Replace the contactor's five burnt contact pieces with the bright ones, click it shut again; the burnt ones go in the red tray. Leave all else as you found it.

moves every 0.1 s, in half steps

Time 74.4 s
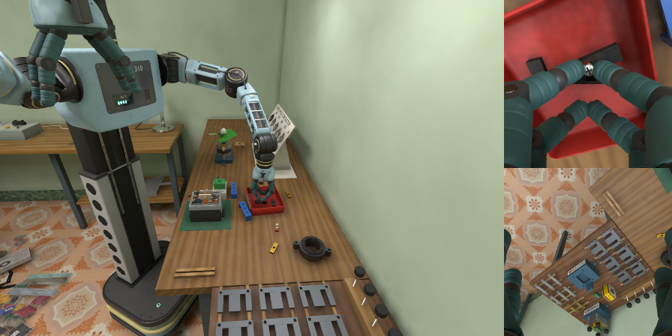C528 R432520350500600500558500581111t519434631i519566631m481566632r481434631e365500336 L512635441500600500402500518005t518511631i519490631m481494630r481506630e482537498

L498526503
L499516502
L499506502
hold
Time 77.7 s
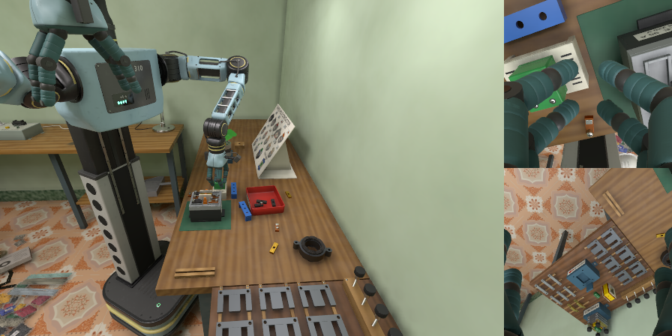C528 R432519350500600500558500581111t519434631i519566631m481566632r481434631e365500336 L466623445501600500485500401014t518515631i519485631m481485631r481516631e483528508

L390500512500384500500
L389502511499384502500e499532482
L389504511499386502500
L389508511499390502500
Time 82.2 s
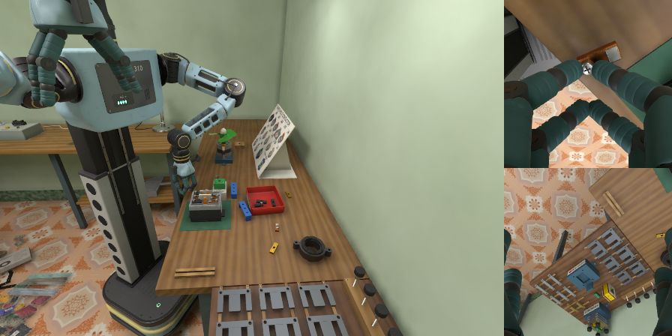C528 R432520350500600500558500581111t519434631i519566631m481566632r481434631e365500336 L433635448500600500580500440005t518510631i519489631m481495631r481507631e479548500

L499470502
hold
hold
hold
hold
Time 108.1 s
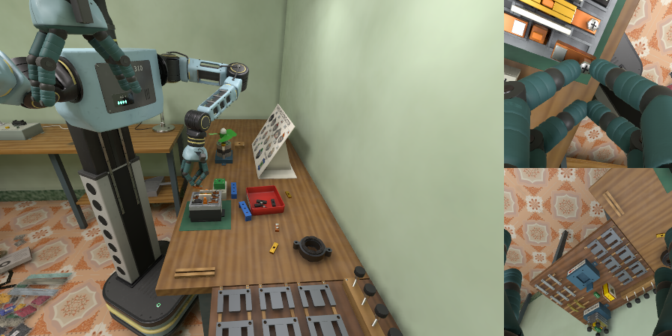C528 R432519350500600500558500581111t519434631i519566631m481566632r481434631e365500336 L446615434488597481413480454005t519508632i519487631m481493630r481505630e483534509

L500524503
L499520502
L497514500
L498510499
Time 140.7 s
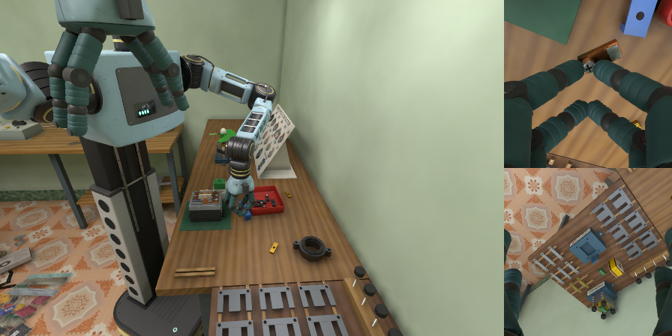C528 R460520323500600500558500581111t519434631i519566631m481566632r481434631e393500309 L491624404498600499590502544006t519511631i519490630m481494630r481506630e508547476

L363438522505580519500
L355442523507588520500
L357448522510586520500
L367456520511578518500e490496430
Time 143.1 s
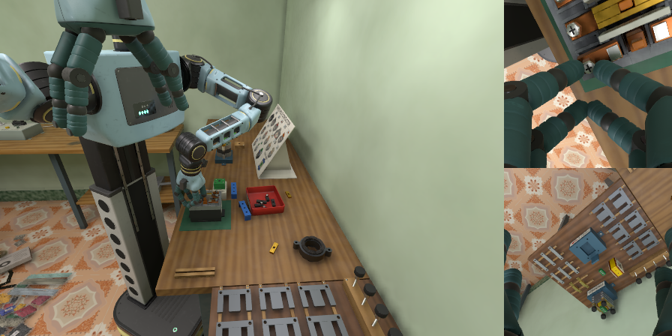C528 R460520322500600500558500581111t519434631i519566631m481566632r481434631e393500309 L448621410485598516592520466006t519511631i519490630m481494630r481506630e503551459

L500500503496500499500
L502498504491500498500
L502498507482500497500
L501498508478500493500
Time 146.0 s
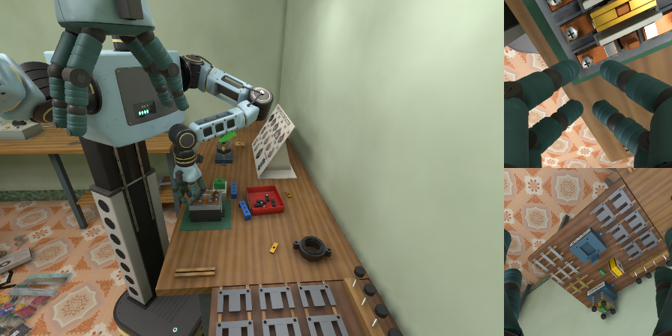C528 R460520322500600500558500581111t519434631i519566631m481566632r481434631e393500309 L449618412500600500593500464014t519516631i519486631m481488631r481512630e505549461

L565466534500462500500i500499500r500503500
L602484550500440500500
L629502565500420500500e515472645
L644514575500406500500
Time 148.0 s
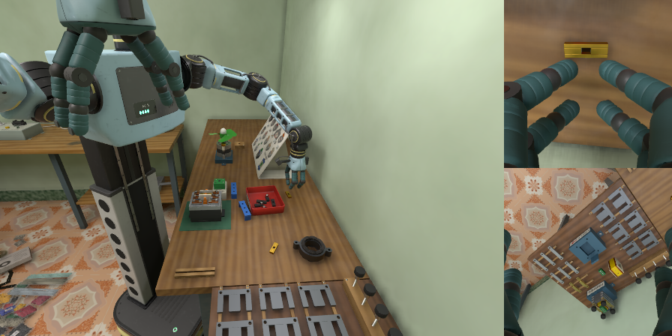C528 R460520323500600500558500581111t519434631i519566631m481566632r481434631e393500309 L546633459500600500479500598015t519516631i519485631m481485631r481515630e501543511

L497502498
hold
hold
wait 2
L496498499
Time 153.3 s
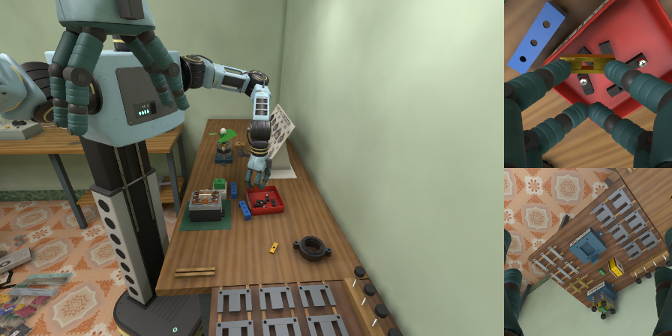C528 R460520323500600500558500581111t519434631i519566631m481566632r481434631e393500309 L503620435500600500559500581024t519520631i519480631m481494627r481507627e503541507

L345458420500592503500
L345458420500590503500
L348460422500588503500
L359466428500580503500
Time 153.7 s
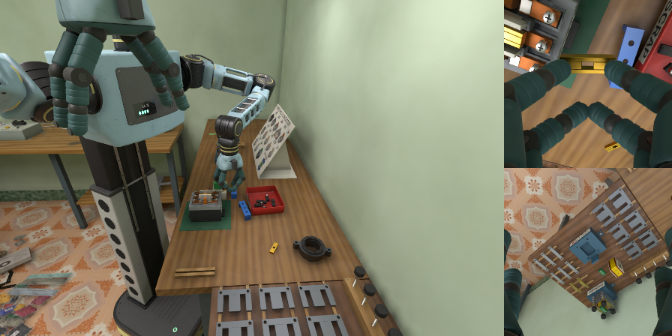C528 R460520323500600500558500581111t519434631i519566631m481566632r481434631e393500309 L478613422499600501591500541024t519520631i519480631m481494627r481507627e508542489

L379476438499568502500
L409490454499546502500
L441502472499526502500
L470506487499512502500
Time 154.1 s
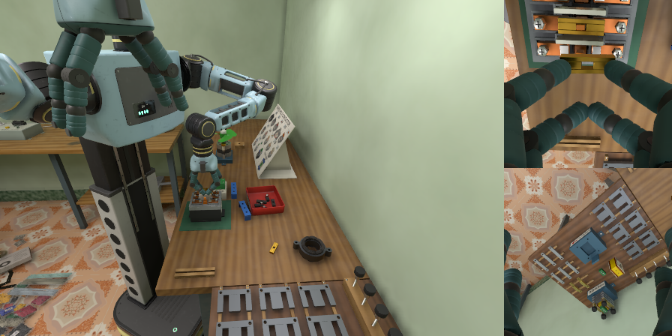C528 R460520322500600500558500581111t519434631i519566631m481566632r481434631e393500309 L462610413499600502599500511024t519520631i519480631m481494627r481507627e508544471

hold
hold
hold
hold
hold
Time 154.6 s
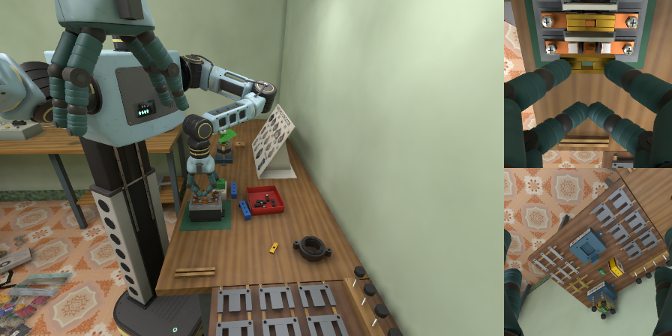C528 R460520323500600500558500581111t519434631i519566631m481566632r481434631e393500309 L460611412499600502600501508024t519520631i519480631m481494627r481507627e508545469

hold
L499500504
L501500506
hold
hold
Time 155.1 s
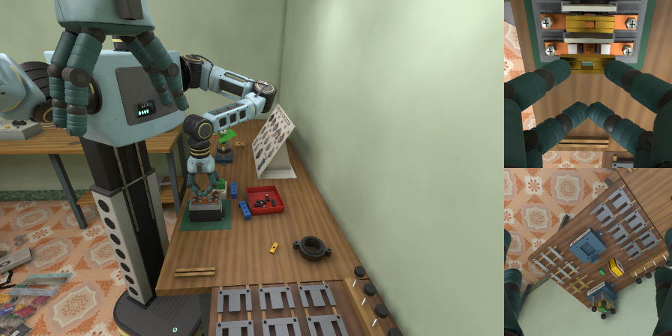C528 R460520323500600500558500581111t519434631i519566631m481566632r481434631e393500309 L460611412499600501600501508024t519520631i519480631m481494627r481507627e508545470

hold
L500506503497498498500e502496501
L500514503492498497500
L500522503492498497500
L500524503
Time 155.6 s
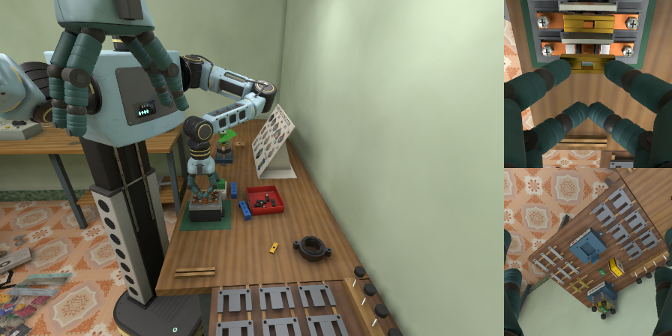C528 R460520322500600500558500581111t519434631i519566631m481566632r481434631e393500309 L460613412500600499600500508024t519520631i519480631m481494627r481507627e508545470

L499522504
L500518503
L499514502
L499512502
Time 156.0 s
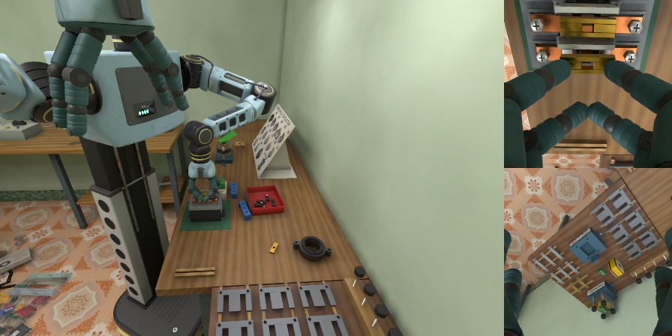C528 R460520323500600500558500581111t519434631i519566631m481566632r481434631e393500309 L460617412500600498600500509024t519520631i519480631m481494627r481507627e507547471

L498510503
L498510503
L498510503
L499510502
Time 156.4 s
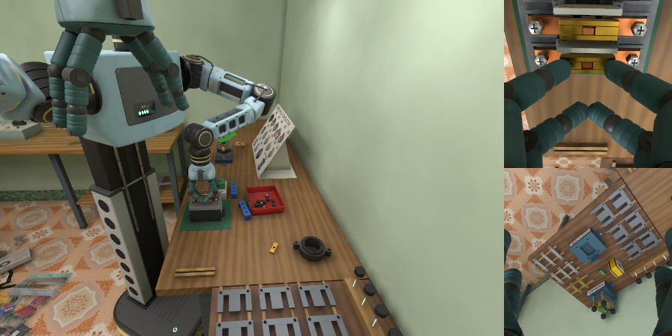C528 R460520323500600500558500581111t519434631i519566631m481566632r481434631e393500309 L460619412500600498600500509024t519520631i519480631m481494627r481507627e507548471

hold
hold
hold
Li500517494m500502499
Lt500495498i500511496m500497500r500503500
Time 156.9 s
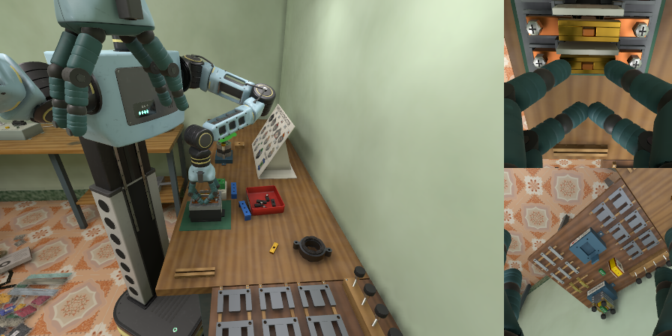C528 R460520322500600500558500581111t519434631i519566631m481566632r481434631e393500309 L460620412500600498600500509024t519520631i519480631m481493627r481507627e507548471

Lt500503500i500500499m500486503r500514503
Lt500509500i500492500m500478504r500521504
Lt500510500i500490500m500480503r500519503
hold
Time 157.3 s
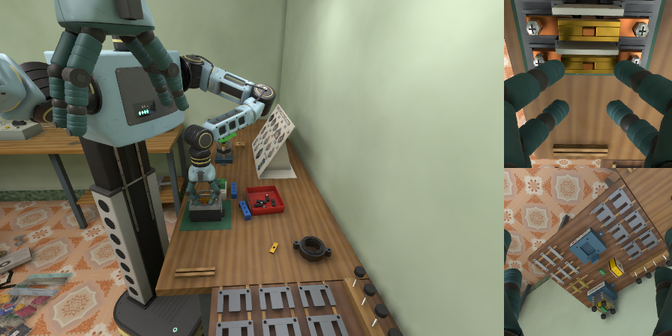C528 R460520322500600500558500581111t519434631i519566631m481566632r481434631e393500309 L460620412500600498600500509039t519528631i519473631m481474631r481526631e507548471

Lt500503500
hold
hold
L500496503
L500492503
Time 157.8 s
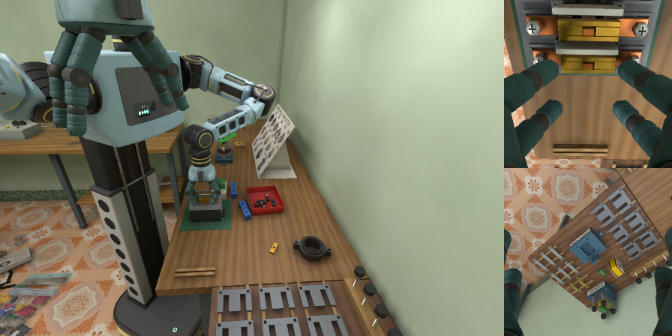C528 R460520322500600500558500581111t519434631i519566631m481566632r481434631e393500309 L460620412500600498600500509044t519530631i519470631m481470631r481529631e507548471

L500486503
L500482503500502500500
L511480496500508500500
L526482489500518500500
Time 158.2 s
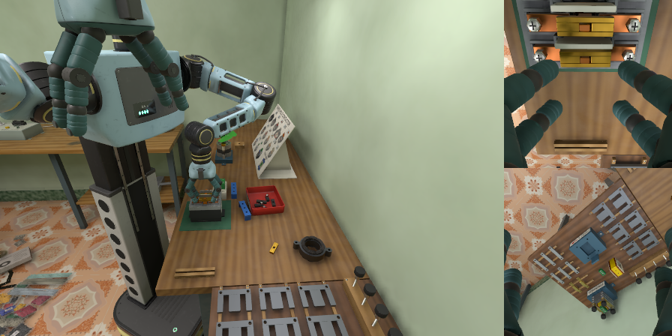C528 R460520323500600500558500581111t519434631i519566631m481566632r481434631e393500309 L461617411500600498600500506044t519530631i519470631m481470631r481529631e507547471

L548492476500540500500
L567504468500564500500
L580516461501586498500
L587522458501598498500e504474485
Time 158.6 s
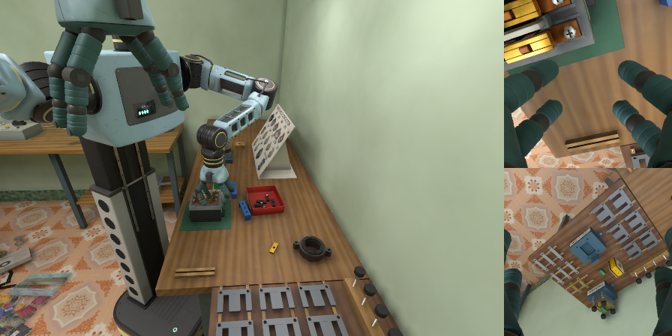C528 R460520323500600500558500581111t519434631i519566631m481566632r481434631e393500309 L472618406500600499595500470044t519530631i519470631m481470631r481529631e509543471

L587524458501606498500e503474480
L586524460500608497500
L583524460498610499500
L583522460498610499500
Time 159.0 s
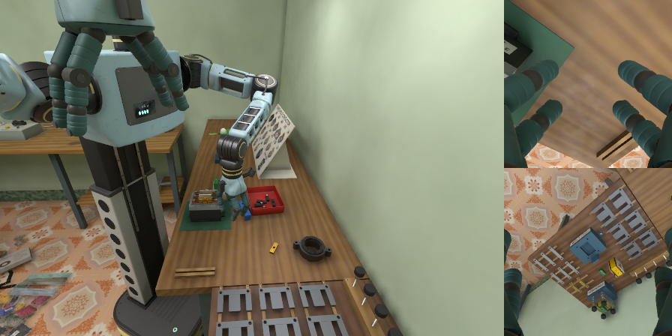C528 R460520322500600500558500581111t519434631i519566631m481566632r481434631e393500309 L487622398499600500560500420044t519530631i519470631m481470631r481529631e509539467

L583522460500610497500
L583524460500608497500
L586526460500608497500
L587528458500606497500
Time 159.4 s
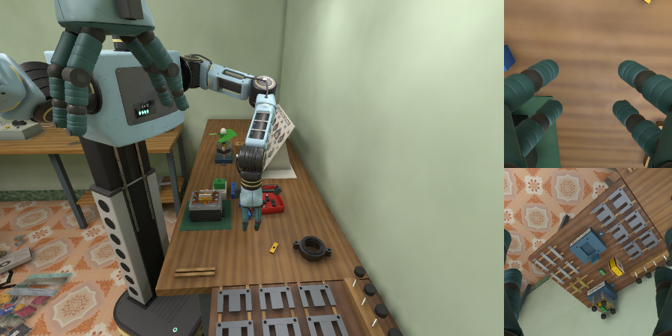C528 R460520322500600500558500581111t519434631i519566631m481566632r481434631e393500309 L501626391499600501501501400044t519530631i519470631m481470631r481529631e507540462

L586530460498596499500
L578530464497582498500
L558530474498556499500
L538528483498532496500
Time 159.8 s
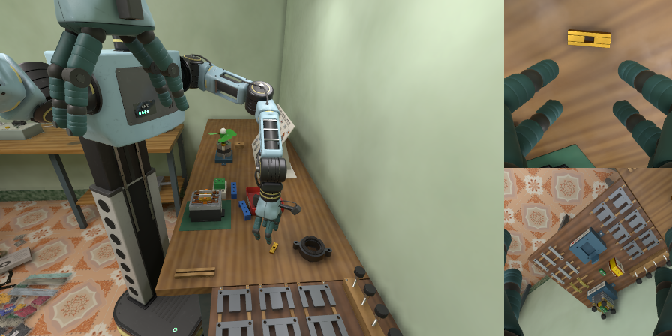C528 R460520322500600500558500581111t519434631i519566631m481566632r481434631e393500309 L514631385499600500458500409044t519530631i519470631m481470631r481529631e504543454

L518520493500514497500
hold
hold
hold
hold
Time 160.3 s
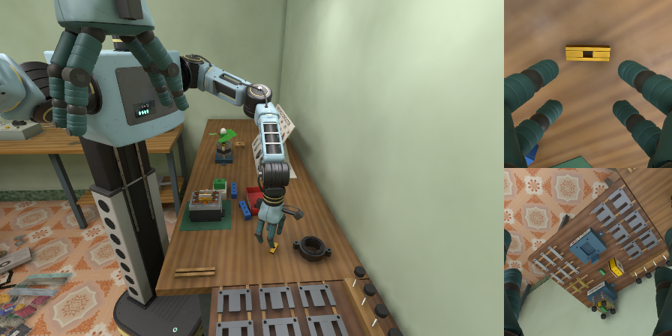C528 R460520323500600500558500581111t519434631i519566631m481566632r481434631e393500309 L515633384500600500455500411044t519530631i519470631m481470631r481529631e503545452

L498508503
L498516503497500500500
L495530504497502500500
L496536505
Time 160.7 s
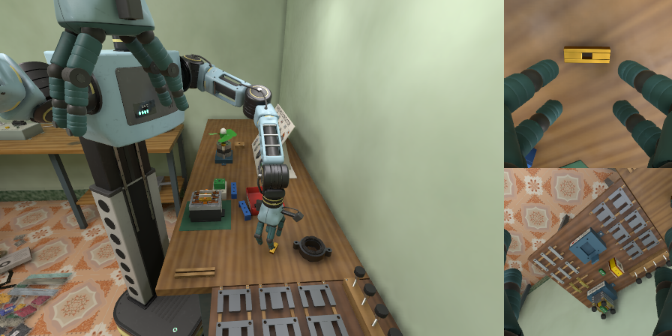C528 R460520322500600500558500581111t519434631i519566631m481566632r481434631e393500309 L515636384500600500454500411044t519530631i519470631m481470631r481529631e502547452

L496536505
L498530503
L500522503
L499514502
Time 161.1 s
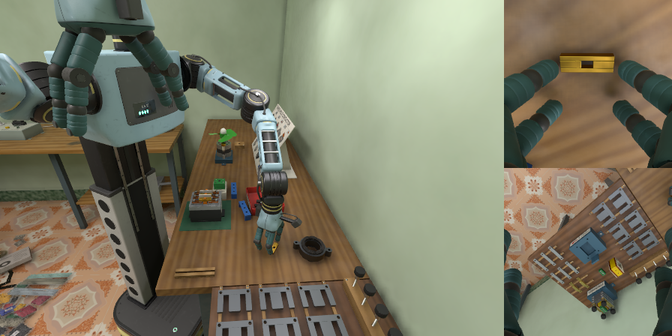C528 R460520322500600500558500581111t519434631i519566631m481566632r481434631e393500309 L515641384500600499454499411044t519530631i519470631m481470631r481529631e501550451

hold
hold
hold
Lt500495500i500505500m500505500r500495500
Lt500488500i500511500m500511500r500489500
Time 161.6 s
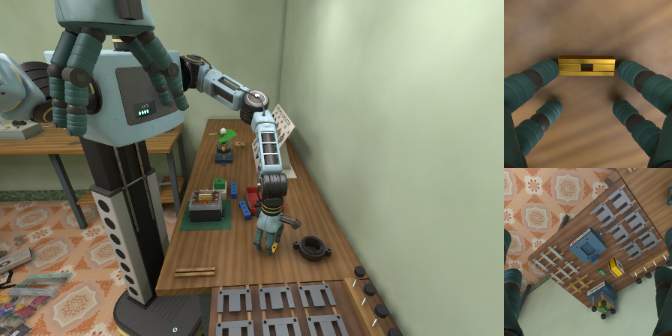C528 R460520322500600500558500581111t519434631i519566631m481566632r481434631e393500309 L515642384500600499454499411043t519530631i519470631m481470631r481529631e500550451

Li500511500m500511500r500489500
Lt500502500i500499500m500511500r500489500
Lt500500499i500502499m500508500r500492500
Lt500494499i500509498m500503499r500497499
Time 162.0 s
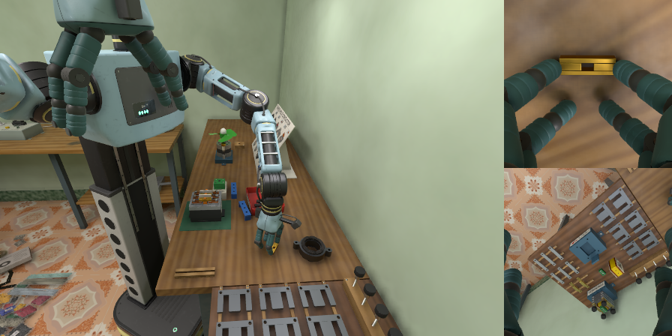C528 R460520322500600500558500581111t519434631i519566631m481566632r481434631e393500309 L515642384500600499454499411038t519527631i519472631m481484631r481516631e500550451

Lt500491498i500511498m500503498r500497498
L498496503t500491498i500511498
L499494504
L499488504t500494499i500510498m500502499r500498499
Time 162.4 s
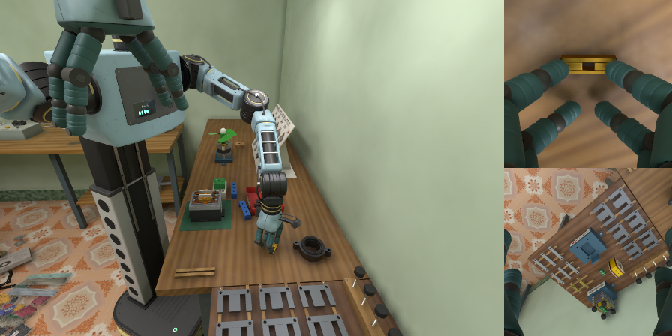C528 R459520323500600500558500581111t519434631i519566631m481566632r481434631e393500309 L515642384500600499454499411024t519520630i519479630m481486629r481513629e501550451

L500478503t500495499i500507498m500503499r500497499
L499458502t500494499i500509498m500504499r500496499
L498444503i500510497m500504499r500495499
L498442503t500493498i500512496m500505498r500495498
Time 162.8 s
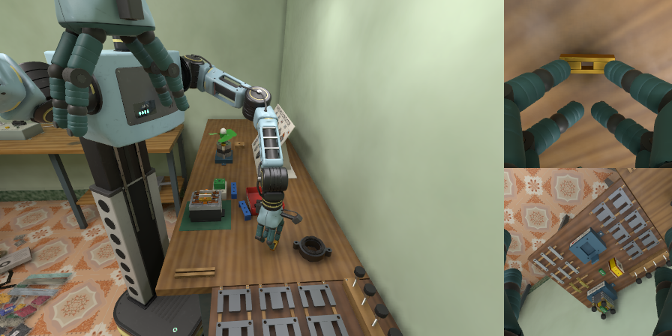C528 R460520322500600500558500581111t519434631i519566631m481566632r481434631e393500309 L515636384500600499454499411024t519520630i519479631m481490628r481510628e502547453

L498452503t500492497i500513495m500505498r500495498
L500470503t500491497i500514495m500505498r500496498
hold
hold
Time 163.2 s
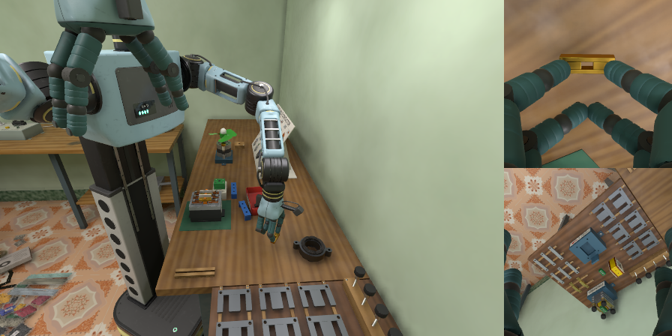C528 R460520322500600500558500581111t519434631i519566631m481566632r481434631e393500309 L515630384500600499454499411024t519519630i519479631m481493627r481507627e504543454

L498498503
hold
hold
L499490502
L499480502
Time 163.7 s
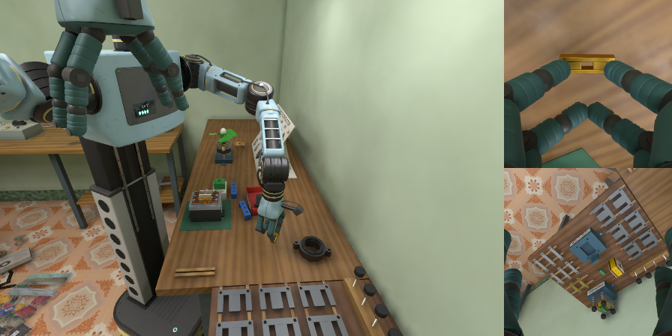C528 R460520322500600500558500581111t519434631i519566631m481566632r481434631e393500309 L515629384500600499454499411024t519519630i519479631m481493627r481507627e504543454

L499472502
L498470503
L499478504
hold
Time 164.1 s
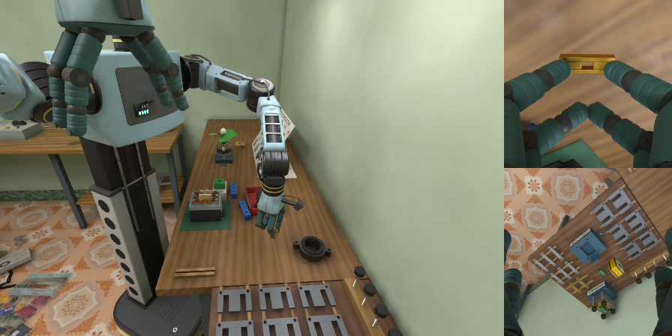C528 R460520322500600500558500581111t519434631i519566631m481566632r481434631e393500309 L515625384500600499454499411024t519519630i519479631m481493627r481507627e505541455

hold
L499498502
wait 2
B498504500
B492514500
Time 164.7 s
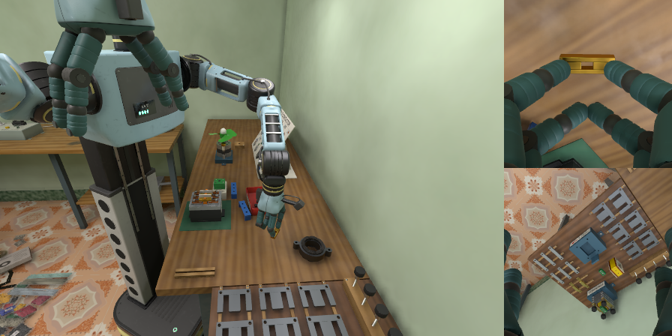C528 R460520322500600500558500581111t519434631i519566631m481566632r481434631e393500309 L515625384500600499454499411024t519519630i519479631m481493627r481507627e505541456

B483528500
B475540501
B471546501
B472546501
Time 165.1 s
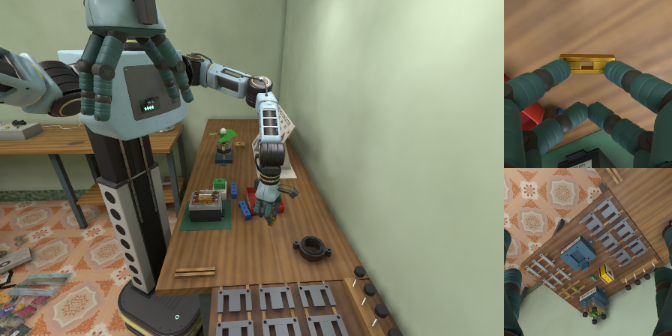C528 R458519340500600500558500581111t519434631i519566631m481566632r481434631e391499326 L513625402500600499454499411024t519519630i519479631m481493627r481507627e504540473

B476540501
B483528501
hold
hold
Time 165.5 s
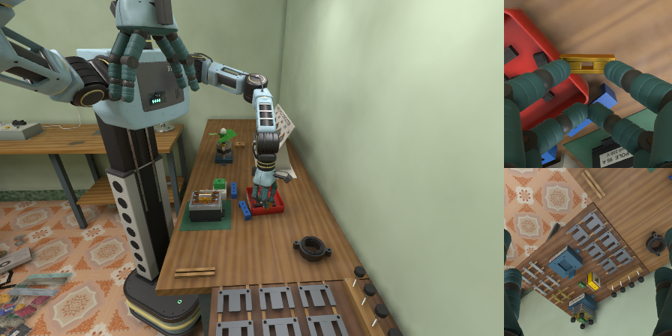C528 R457519356500600499558501581111t519434631i519566631m481566632r481434631e390500340 L512625417500600498454499411024t519519630i519479631m481493627r481507627e502541487

hold
hold
hold
hold
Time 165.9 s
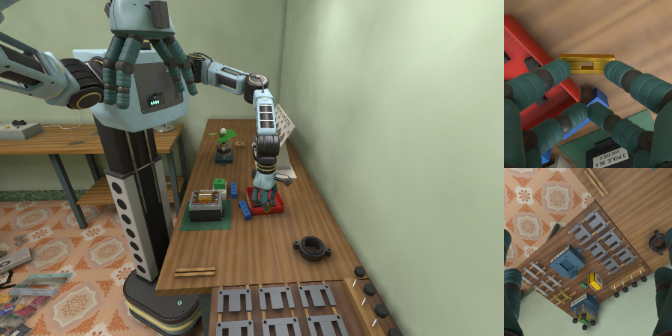C528 R457520352500600500558500581111t519434631i519566631m481566632r481434631e390500339 L512625414500600499454500411024t519519630i519479631m481493627r481507627e502541486

hold
hold
hold
hold
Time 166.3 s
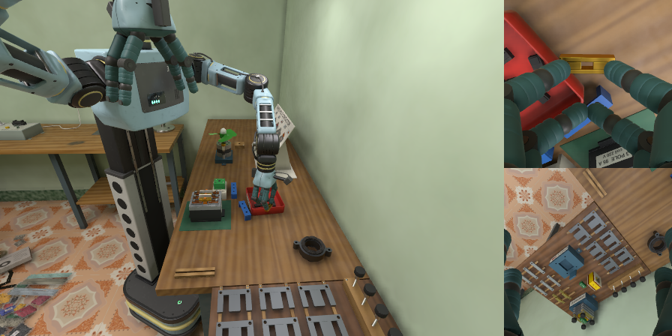C528 R457520353500600500558500581111t519434631i519566631m481566632r481434631e390500339 L512625415500600499454499411024t519519630i519479631m481493627r481507627e502541486

hold
hold
hold
L494490505500502500500
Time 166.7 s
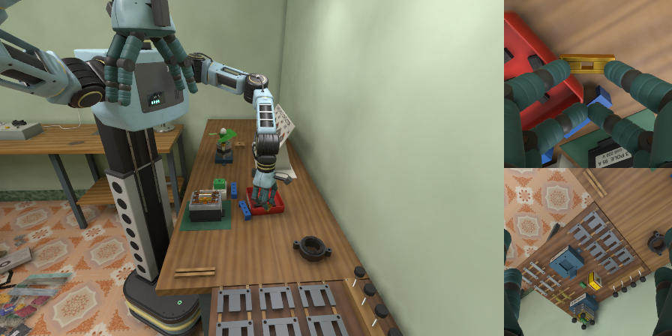C528 R457520353500600500558500581111t519434631i519566631m481566632r481434631e390500339 L512625415500600499454499411024t519519630i519479631m481493627r481507627e502541486

L482482507500504500500
L458472516500516500500
L432466526500532500500
L403464539500552500500
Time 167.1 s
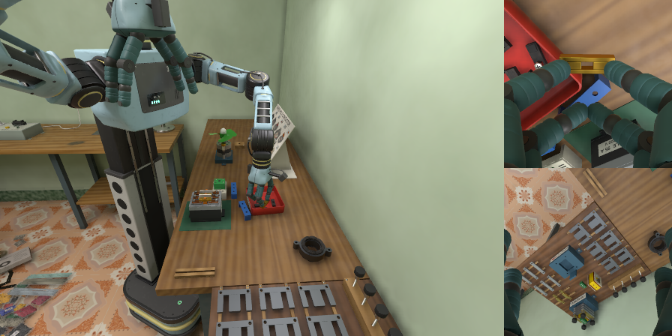C528 R457520353500600500558500581111t519434631i519566631m481566632r481434631e390500339 L508622416500600499450499413024t519519630i519479631m481493627r481507627e503538489

L379464546500566500500
L364464550500578500500
L357462552500584500500
L357464552500586500500
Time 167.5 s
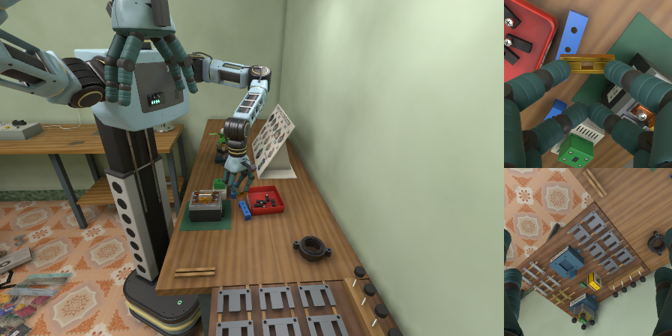C528 R457520353500600500558500581111t519434631i519566631m481566632r481434631e390500339 L488616423501600498421500438024t519519630i519479631m481493627r481507627e505533494

L362466553500582500500
L375474548500572500500
L393482542502558501500
L423494529502538501500e494494475
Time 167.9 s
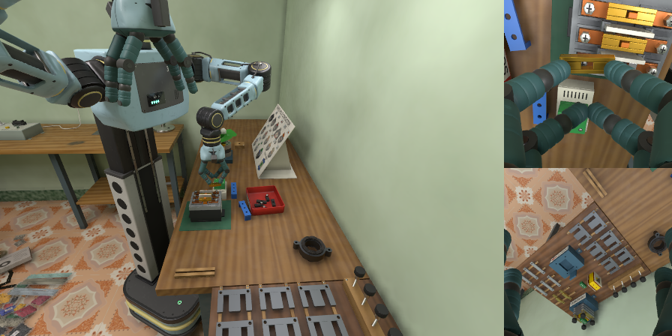C528 R457520353500600500558500581111t519434631i519566631m481566632r481434631e390500339 L466611431501600497402500479024t519519630i519479631m481493627r481507627e505530493

L451504518502520501500
L477508510
hold
hold
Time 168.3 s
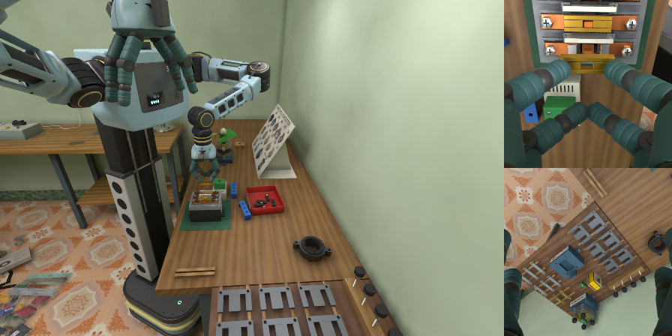C528 R457520353500600500558500581111t519434631i519566631m481566632r481434631e390500339 L458611434501600498400500491024t519519630i519479631m481493627r481507627e504530490

hold
L498506503502502501500
L497514500
L497522500502502501500
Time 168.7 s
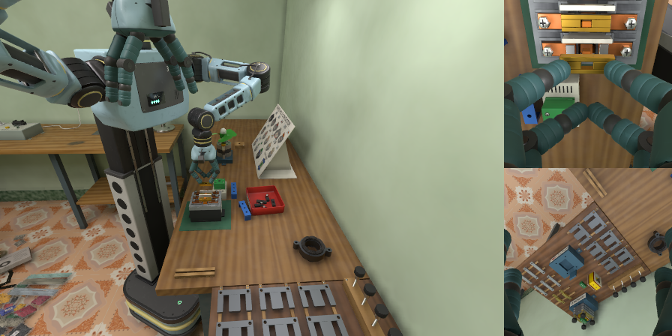C528 R457520353500600500558500581111t519434631i519566631m481566632r481434631e390500339 L458612434500600499400500492024t519519630i519479631m481493627r481507627e504531489

L499526502
L500524503
L499518504
L498512503
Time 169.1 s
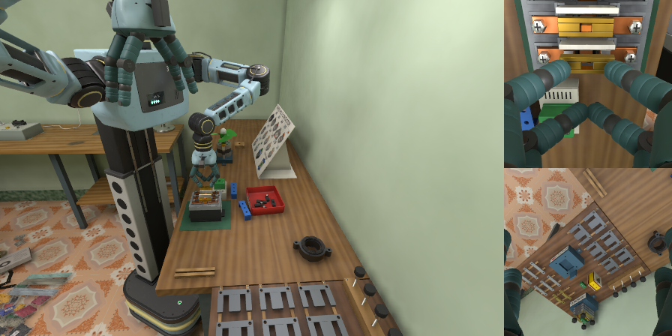C528 R457520353500600500558500581111t519434631i519566631m481566632r481434631e390500339 L458616434500600499400500492024t519519630i519479631m481493627r481507627e504533489

L498510503
L498510503
L499510504
L499510504
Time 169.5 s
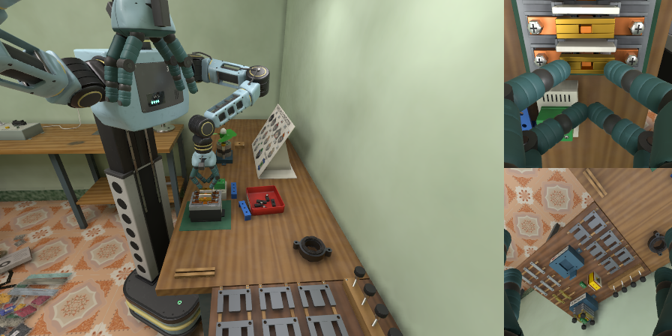C528 R457520353500600500558500581111t519434631i519566631m481566632r481434631e390500339 L458619434500600499400500492024t519519630i519479631m481493627r481507627e504534489

L500510503
hold
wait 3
Lt500493498i500513496m500500499r500500499
Lt500500499i500504498m500491502r500509502
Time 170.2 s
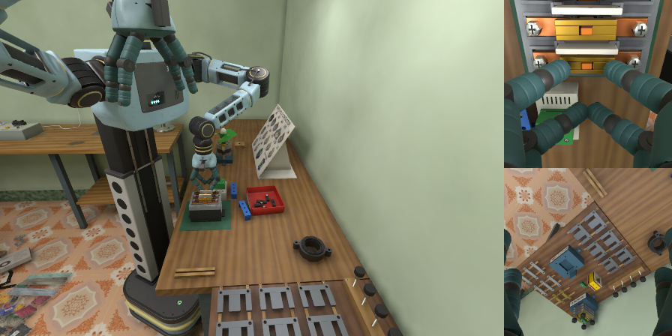C528 R457520353500600500558500581111t519434631i519566631m481566632r481434631e390500339 L458620434500600499400500492024t519519630i519479631m481493627r481507627e504535488

Lt500507500i500495500m500481504r500519504
Lt500510501i500491501m500479504r500521504
Lt500509501i500490501
Li500494501
